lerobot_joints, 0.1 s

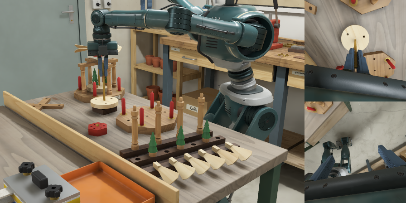R joints 160 66 -119 110 -52 115 -134, 304 -325 360, 0 0 -100, 0 -100 0, 110. L joints 104 9 -104 55 -72 88 -52, 581 61 156, 0 0 -100, -99 11 0, 8. Torso joints 364. Base. Camera 787 1428 500, -27 -91 -32, -96 28 1
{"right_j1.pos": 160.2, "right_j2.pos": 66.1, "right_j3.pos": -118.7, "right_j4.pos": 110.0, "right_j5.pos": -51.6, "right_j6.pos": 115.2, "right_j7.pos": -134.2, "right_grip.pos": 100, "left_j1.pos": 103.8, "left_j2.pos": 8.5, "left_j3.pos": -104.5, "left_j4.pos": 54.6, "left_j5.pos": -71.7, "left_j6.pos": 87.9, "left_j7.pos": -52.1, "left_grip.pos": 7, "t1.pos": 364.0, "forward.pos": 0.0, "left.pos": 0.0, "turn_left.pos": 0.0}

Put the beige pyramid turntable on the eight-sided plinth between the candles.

{"right_j1.pos": 160.2, "right_j2.pos": 66.1, "right_j3.pos": -118.7, "right_j4.pos": 110.1, "right_j5.pos": -51.5, "right_j6.pos": 115.2, "right_j7.pos": -134.2, "right_grip.pos": 100, "left_j1.pos": 105.7, "left_j2.pos": 8.3, "left_j3.pos": -103.6, "left_j4.pos": 53.7, "left_j5.pos": -70.8, "left_j6.pos": 90.2, "left_j7.pos": -52.5, "left_grip.pos": 0, "t1.pos": 364.1, "forward.pos": 0.0, "left.pos": 0.0, "turn_left.pos": 0.0}
